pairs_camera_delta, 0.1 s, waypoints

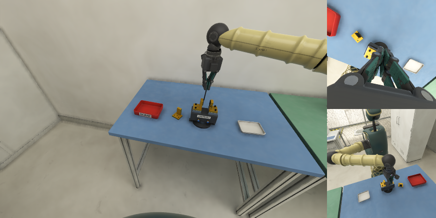R 225 -125 687, 1 78 63, 100 2 -3, 4. Base. Camera 549, 0 -78 -63

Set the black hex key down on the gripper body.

position x=-31 y=+7 z=-5 rotation rx=+0.1 ry=+6.6 rz=+5.9 grip=-4
